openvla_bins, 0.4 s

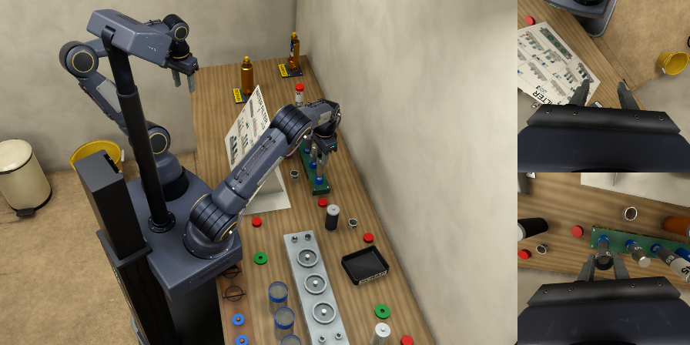R 228 -52 1767, 2 68 73, -43 -66 62, 31. L -256 -301 1690, 2 68 73, -84 -39 39, 52. Base. Camera 1416, -2 -68 -73

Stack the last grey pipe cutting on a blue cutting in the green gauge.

129 152 153 128 128 128 49 128 128 128 128 128 128 121 128 128 128
